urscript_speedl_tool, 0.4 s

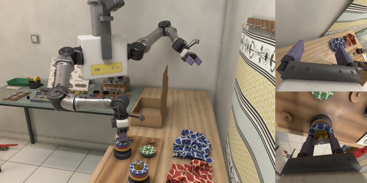R -84 583 965, 0 100 0, 24 0 -97, 47. L 372 324 1429, 54 55 -64, -66 -20 -73, 94. Base. Camera 706, 0 34 94, 100 1 0

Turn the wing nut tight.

speedl(in_tool([0.000, 0.000, 0.001, 0.00, 0.00, 0.31]), a=5) # right
rq_move(100) # right
speedl(in_tool([0.000, 0.000, 0.000, 0.00, 0.00, 0.00]), a=5) # left
rq_move(0) # left
set_base([0.000, 0.000, 0.000])
